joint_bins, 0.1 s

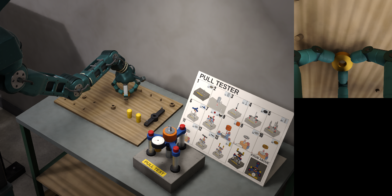R joints -5 45 50 -18 -59 -151, 677 21 29, 0 0 -100, -94 34 0, 30, tips 0 -24 135, 20 11 135, -20 11 135. Torso joints 729. Base. Camera -565 -1063 1271, 63 49 -61, 61 -79 -1

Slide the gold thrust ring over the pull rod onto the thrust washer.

131 126 137 129 122 126 26 128 128 128 128 128 128 128 128 128 128 128 128 128
